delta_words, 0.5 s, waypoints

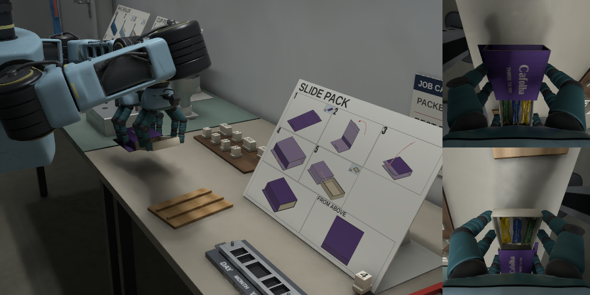R -147 452 1179, 4 100 -8, -81 -1 -58, 71, tips 19 -43 131, 19 45 131, -19 44 131, -19 -43 132. L -219 472 1278, 6 99 -8, 82 0 57, 79, tips 19 47 131, 19 -48 131, -19 -47 131, -19 48 131. Base. Camera 1337, 0 37 93, 100 0 0

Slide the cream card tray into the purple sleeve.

R left 6 down 18 away 5 tipaway 11 tipleft 8 close 15t500506500i500489500m500489500r500509500 L right 1 near 1 tipaway 0 close 15t500493500i500512500m500511500r500489500 B500500500
